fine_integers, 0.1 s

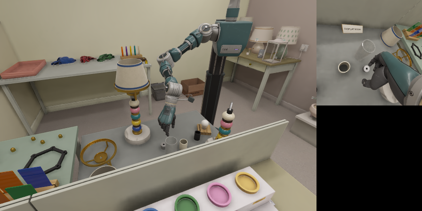R 610 -377 110, -13 10 -99, 90 -41 -16, 31, tips 15 15 124, 15 78 125, 6 44 74, -10 40 66, -22 39 60. Base. Camera 1259 -374 659, -85 -9 -52, -9 100 -1
61022,-37670,11007,-25115,-16149,765,3082,1527,1498,12409,1527,7800,12535,627,4359,7419,-965,4011,6555,-2163,3919,5980,0,0,0

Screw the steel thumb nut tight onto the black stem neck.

62875,-40882,7287,-24979,-15997,1567,3094,1534,1499,12410,1570,7868,12529,629,4358,7459,-980,4021,6518,-2148,3918,5985,4,-4,-2
